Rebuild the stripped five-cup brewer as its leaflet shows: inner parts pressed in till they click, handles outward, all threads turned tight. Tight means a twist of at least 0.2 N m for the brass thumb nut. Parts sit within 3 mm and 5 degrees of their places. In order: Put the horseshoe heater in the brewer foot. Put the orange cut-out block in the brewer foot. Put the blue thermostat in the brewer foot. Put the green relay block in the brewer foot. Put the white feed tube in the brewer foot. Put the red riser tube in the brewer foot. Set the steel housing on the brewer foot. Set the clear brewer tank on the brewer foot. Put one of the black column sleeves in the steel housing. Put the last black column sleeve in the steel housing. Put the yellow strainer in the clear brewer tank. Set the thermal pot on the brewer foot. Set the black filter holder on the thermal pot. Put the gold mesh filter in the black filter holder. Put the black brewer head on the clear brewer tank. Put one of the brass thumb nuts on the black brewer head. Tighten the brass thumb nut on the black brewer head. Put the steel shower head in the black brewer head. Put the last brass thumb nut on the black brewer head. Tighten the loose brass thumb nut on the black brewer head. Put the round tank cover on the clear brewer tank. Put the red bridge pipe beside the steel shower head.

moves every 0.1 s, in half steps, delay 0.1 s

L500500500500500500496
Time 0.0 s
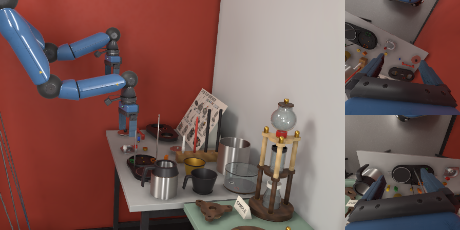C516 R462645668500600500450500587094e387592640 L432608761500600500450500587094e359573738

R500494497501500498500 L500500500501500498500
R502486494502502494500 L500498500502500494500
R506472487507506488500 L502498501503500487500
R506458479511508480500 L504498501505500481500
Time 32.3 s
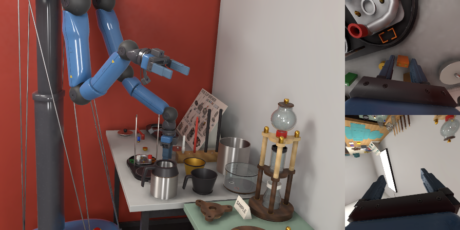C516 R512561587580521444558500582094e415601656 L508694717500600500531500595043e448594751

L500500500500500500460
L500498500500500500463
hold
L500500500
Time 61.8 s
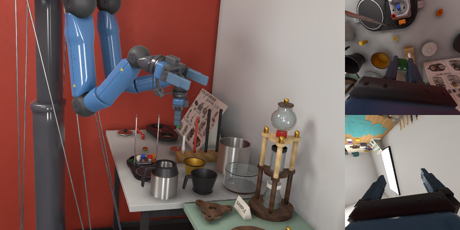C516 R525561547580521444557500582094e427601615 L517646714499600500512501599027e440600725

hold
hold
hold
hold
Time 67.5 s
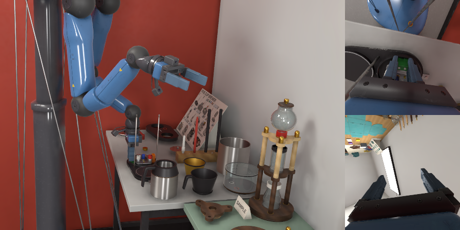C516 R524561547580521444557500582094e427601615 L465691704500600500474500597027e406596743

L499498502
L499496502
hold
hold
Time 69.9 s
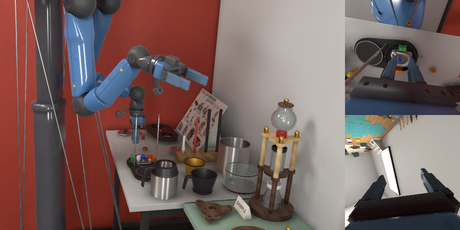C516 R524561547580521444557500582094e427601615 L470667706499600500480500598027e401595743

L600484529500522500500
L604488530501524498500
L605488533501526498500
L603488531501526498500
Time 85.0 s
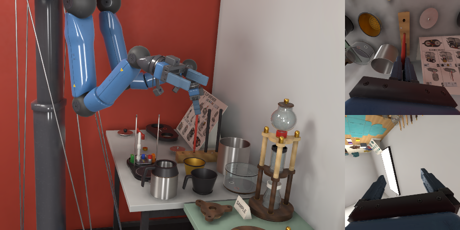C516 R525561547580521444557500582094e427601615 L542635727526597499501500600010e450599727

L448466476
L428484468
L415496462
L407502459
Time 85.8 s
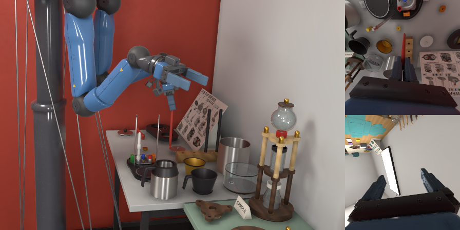C516 R524561547580521444557500582094e427601615 L509627712526596500500500600010e424601729

L415506462
L428508468
L446510475
L467510484
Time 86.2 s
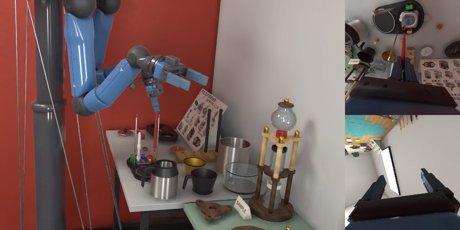C516 R524561547580521444557500582094e427601615 L491629704526596500500500600010e409598737

L485508493
hold
hold
L498500499
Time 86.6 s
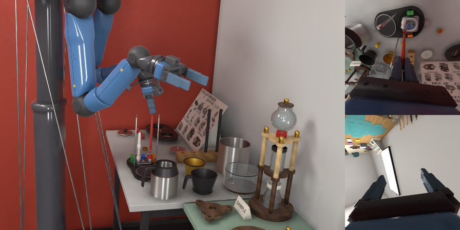C516 R525561547580521444557500582094e427601615 L488630702526597500501500600010e407597741

hold
hold
L500502500500502500500
L500506500
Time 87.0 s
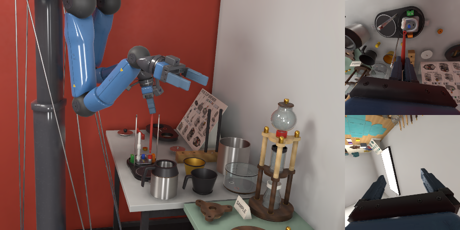C516 R524561547580521444557500582094e427601615 L488630702526597499501500600010e407597741

L499512502
L499516502
L500518500
L500518500
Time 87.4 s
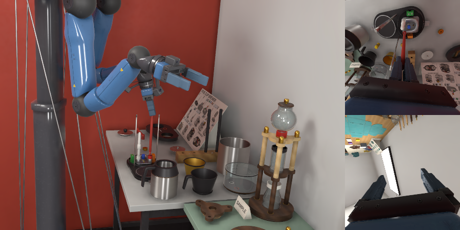C516 R525561547580521444557500582094e427601615 L488633702526597499501500600010e406597741

L500518500
L500518500
L500512500
L500508500
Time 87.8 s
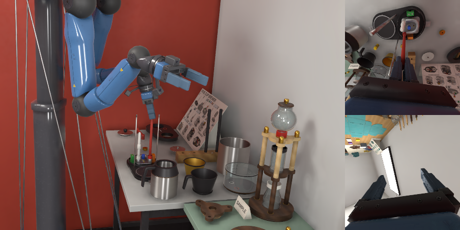C516 R524561547580521444557500582094e427601615 L488637702526597499501500600010e405596742

hold
hold
hold
L502514501
L502518501
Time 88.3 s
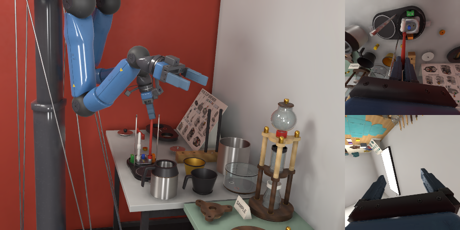C516 R524561547580521444557500582094e427601615 L488637702526596499501500600010e405596742

L500524500
L502530501
L502534501
L502538501
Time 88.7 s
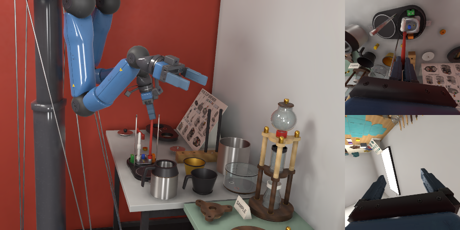C516 R524561547580521444557500582094e427601615 L488637702527596500501500600010e405596742

hold
hold
L499536504
hold
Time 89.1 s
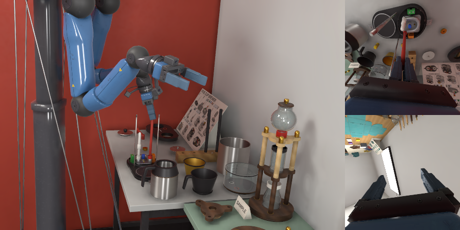C516 R524561547580521444557500582094e427601615 L489637702528596500501500600010e405596742

hold
L497520503
L495504503499500507510
L496502502501500506509
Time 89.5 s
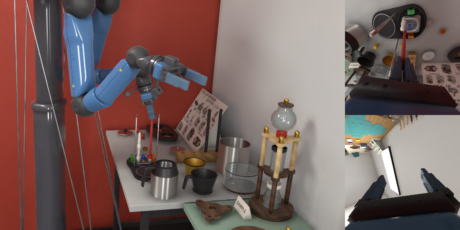C516 R524562547580521444557500582094e427601615 L488637702528596500501500600010e405596742

L499500502
hold
hold
hold
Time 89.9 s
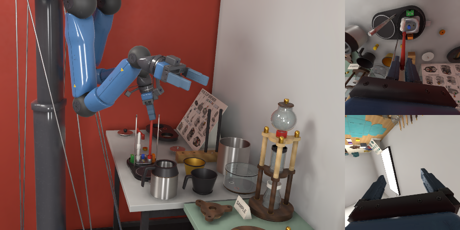C516 R525561547580521444557500582094e428601615 L488637703526597500501500600019e405596742

hold
hold
hold
hold
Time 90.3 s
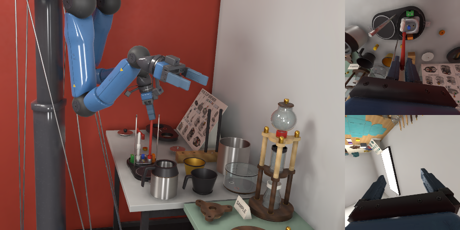C516 R524561547580521444557500582094e427601615 L488637703526597500501500600019e405596742

L498492499
L498480499
L503462500
L509448502500498497500
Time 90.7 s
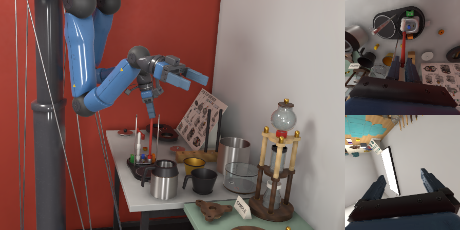C516 R524561547580521444557500582094e427601615 L488634702526597500501500600019e405596742

L526448506499494494500
L545454511501490493505
L568468514500488490500
L587484516502486488500
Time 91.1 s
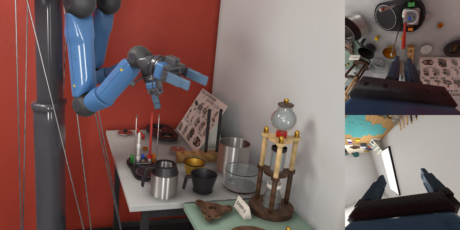C516 R524561547580521444557500582094e427601615 L494624704530596501497500600019e411598737

L599494520502486488500
L603496521502486488500
L603498521503486487500
L603500521503486487500
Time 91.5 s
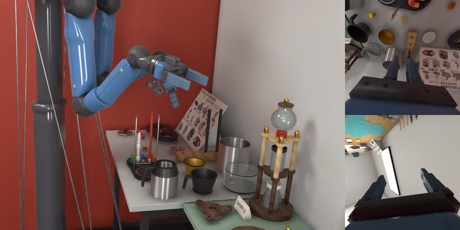C516 R525561547580521444557500582094e427601615 L517622708538592506485500599024e424601729

L603498521503486487500
L603498521503486487500
L602504520503486487500
L597512519504486485500
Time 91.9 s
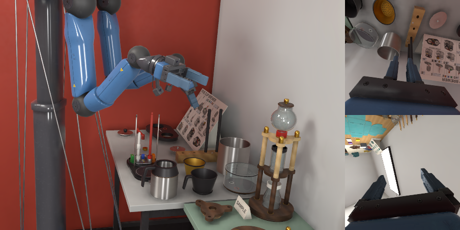C516 R524561547580521444557500582094e427601615 L540622713545588512475500597024e440600725

L590528519504486485500
L582544517503486487500
L573560518504486488500
L567572515506486487500
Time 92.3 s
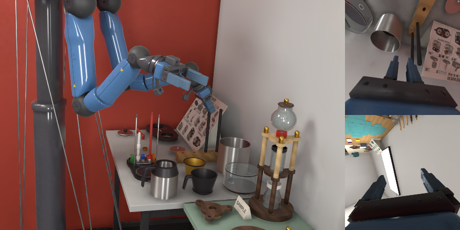C516 R525561547580521444557500582094e427601615 L560629717552583520464500593024e452598722

L564578513506486487500
L562576512504486488500
L558570511504488488500
L548560510505490491500
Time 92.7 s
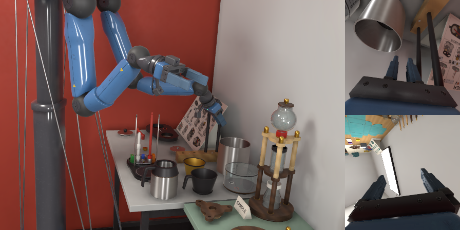C516 R524561547580521444557500582094e427601615 L574645721556578529454500589024e462595720

L533544506502494494500
L519526502501496496500
L506514499
hold
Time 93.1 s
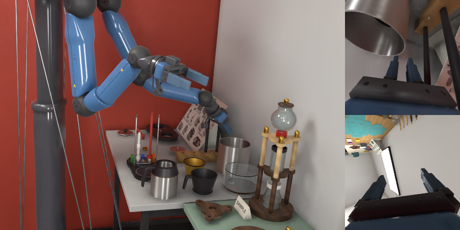C516 R525562547580521444557500582094e427601615 L581653722558575533450500587024e471591719

L498500499
hold
hold
L500504500
L499510502
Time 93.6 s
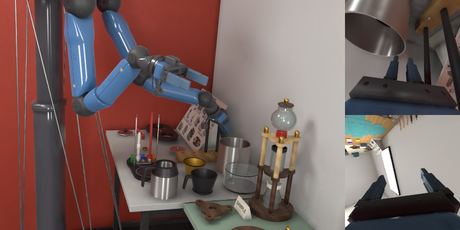C516 R525561547580521444557500582094e427601615 L581654722558575533450500587024e471591719

L497518500
L497524500
L498528499
L500528500501500498500
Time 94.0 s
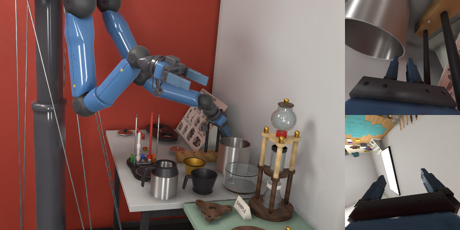C516 R525561547580521444557500582094e427601615 L581658722558575533450500587024e472590718

L500526500
L500526500
L500520500
L500510500
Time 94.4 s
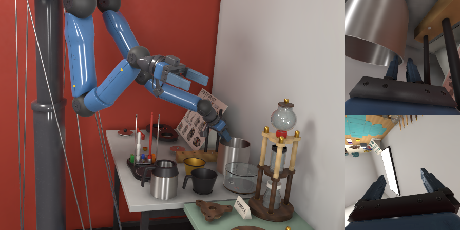C516 R525561547580521444557500582094e427601615 L581663722558574534450500587024e475589718

L500504500
hold
hold
L497500500500500500476
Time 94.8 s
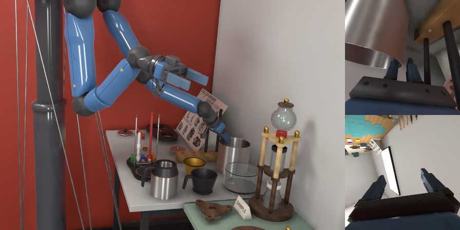C516 R525561547580521444557500582094e427601615 L581666722558574534450500587024e476588717

hold
L500500500
hold
hold
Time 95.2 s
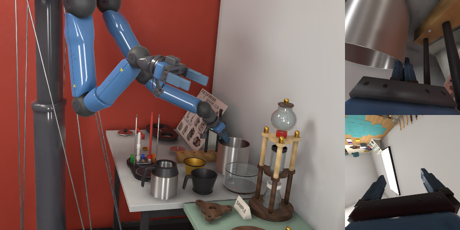C516 R525561547580521444557500582094e427601615 L581666722558574534450500587007e476588717

hold
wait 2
L498490499
L497478497500502500500
L495460493498508499500
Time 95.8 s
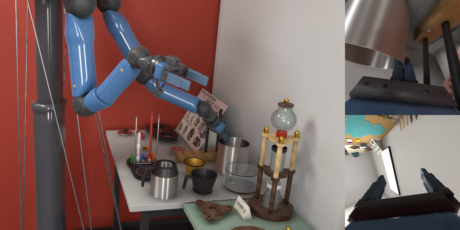C516 R525562547580521444557500582094e427601615 L580665722558574534450499587007e475588717

L489446488498514499500
L478434482498520499500
L472424475500528497500
L468422472500532497500
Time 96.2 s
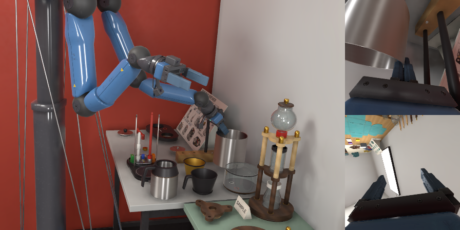C516 R525562547580521444557500582094e427601615 L577652719562575525462500593007e466593720

L470424471500532500500
L467430468500532500500
L460438463500534497500
L451454458500534497500
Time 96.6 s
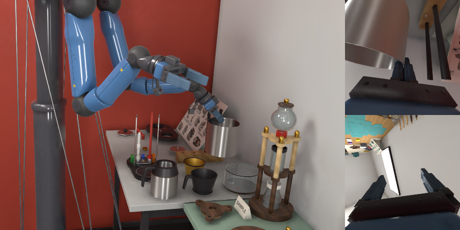C516 R525561547580521444557500582094e427601615 L569637712566575509487499599007e454598722

L444466455498532499500
L438478450498532499500
L431486445498534499500
L430490444500534500500
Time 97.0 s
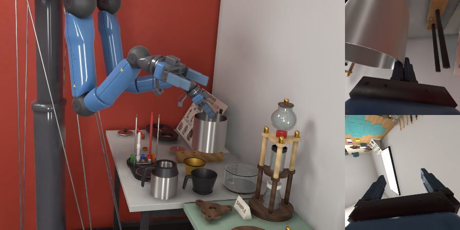C516 R525561547580521444557500582094e427601615 L557630702567574492513499599007e442600724

L431490445500532500500
L438492450497530500500
L447494457497526500500
L463494470498518499500
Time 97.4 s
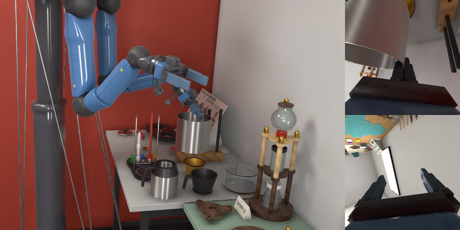C516 R525561547580521444557500582094e427601615 L542628690563574476536500593007e431601727

L477496481500510500500
L489498491499506502500
hold
hold
